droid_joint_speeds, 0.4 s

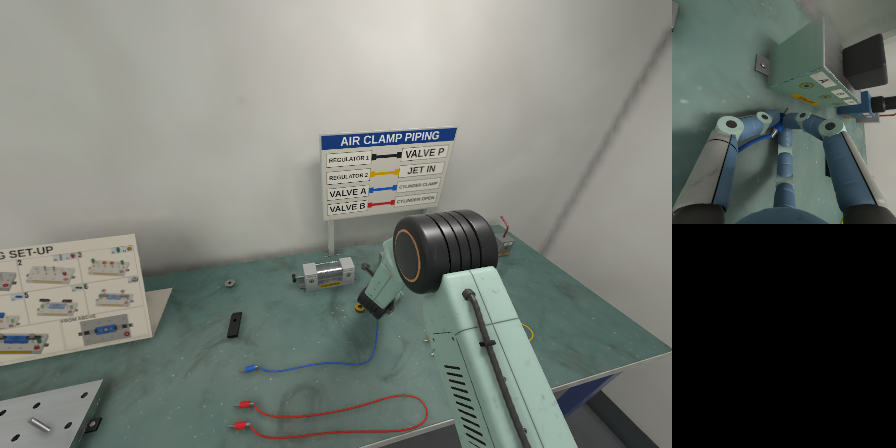R joints 1 42 106 54 -40 38, 620 -142 875, 65 -53 -55, -34 -85 41, 8, tips 0 -14 146, 6 4 143, -11 8 146. Torso joints 260. Base. Head -13 33. Camera 60 190 1528, 81 -19 -55, -23 -97 0

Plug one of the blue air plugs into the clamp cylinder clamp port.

[0.00, -0.13, 0.03, 0.10, 0.06, -0.13, 1.00, 0.000, 0.000, 0.000, 0.000, 0.000, 0.000, 0.000, 0.000, 0.000, 0.000, 0.000, 0.000, 0.000, 0.00, 0.00]
